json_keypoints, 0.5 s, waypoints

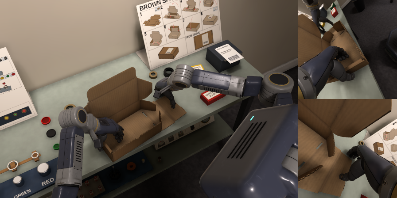R 621 -185 819, -8 -11 -99, 99 11 -10, 74, tips 15 3 124, 21 92 125, 4 91 125, -12 92 121, -27 90 109. L 546 110 820, -1 10 -100, -12 99 10, 61, tips 15 -8 124, 21 -84 125, 4 -84 125, -12 -86 122, -28 -88 109. Base. Camera -46 258 1758, 57 -31 -76, -50 -87 -2
{"right": {"points": [630.9, -171.4, 937.8, 574.4, -190.0, 823.5, 667.0, -179.4, 814.4], "thumb": [15.0, 3.0, 124.2], "index": [20.5, 92.5, 125.0], "middle": [3.7, 90.8, 125.1], "ring": [-12.2, 91.8, 121.2], "little": [-27.3, 90.4, 108.8]}, "left": {"points": [546.4, 97.9, 939.7, 540.7, 149.4, 824.2, 550.5, 69.7, 816.3], "thumb": [15.2, -7.9, 124.1], "index": [21.2, -83.5, 124.6], "middle": [3.9, -83.7, 124.6], "ring": [-12.2, -85.8, 121.7], "little": [-27.8, -88.5, 109.5]}, "base": [0.0, 0.0, 0.000]}

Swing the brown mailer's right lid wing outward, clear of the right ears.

{"right": {"points": [593.7, -175.5, 935.1, 536.2, -190.4, 821.3, 627.1, -186.4, 811.6], "thumb": [14.9, 2.9, 124.2], "index": [21.6, 88.5, 125.8], "middle": [3.5, 90.9, 125.1], "ring": [-12.3, 91.6, 121.2], "little": [-28.0, 92.8, 107.8]}, "left": {"points": [531.4, 96.3, 925.2, 528.2, 155.4, 812.3, 532.8, 70.4, 800.4], "thumb": [15.2, -7.7, 124.1], "index": [20.7, -89.6, 125.9], "middle": [3.9, -87.7, 126.6], "ring": [-12.2, -85.6, 121.7], "little": [-27.7, -88.5, 109.7]}}
